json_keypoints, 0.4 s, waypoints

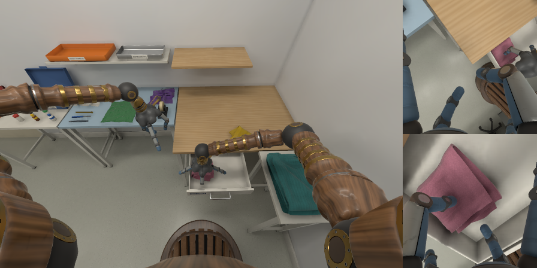R 501 -3 730, 0 1 -100, -100 0 0, 78, tips 0 -50 179, 146 0 157, 0 47 179, -140 0 163. L 662 244 989, 5 -26 -97, 20 -94 26, 44, tips 0 32 179, 146 0 158, 0 -32 179, -146 0 157. Base. Head 0 52. Camera 113 2 1658, 61 0 -79, 0 -100 0
{"right": {"points": [501.1, -4.0, 849.7, 550.1, -3.4, 729.7, 452.3, -3.1, 729.7], "thumb": [0.0, -50.0, 179.2], "index": [146.1, 0.0, 157.4], "middle": [0.3, 47.3, 179.1], "ring": [-140.0, 0.0, 162.8]}, "left": {"points": [656.4, 274.9, 1104.9, 668.5, 213.8, 997.5, 656.0, 274.1, 980.8], "thumb": [0.0, 31.7, 179.1], "index": [146.0, -0.1, 157.5], "middle": [0.1, -31.8, 179.1], "ring": [-146.3, 0.0, 157.3]}, "base": [0.0, 0.0, 0.000], "head": [-0.001, 0.909]}

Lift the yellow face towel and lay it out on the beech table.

{"right": {"points": [501.2, -2.9, 889.7, 548.3, -3.9, 769.6, 454.0, -2.7, 769.7], "thumb": [0.0, -47.6, 178.7], "index": [146.0, 0.0, 157.5], "middle": [-0.3, 46.0, 178.9], "ring": [-145.5, 0.0, 158.3]}, "left": {"points": [656.4, 273.7, 1105.2, 668.6, 212.7, 997.7, 656.0, 273.1, 981.0], "index": [146.7, -0.1, 157.5], "middle": [0.1, -31.9, 179.0], "ring": [-145.5, 0.0, 157.6]}, "base": [-0.3, 0.0, 0.000], "head": [0.000, 0.909]}
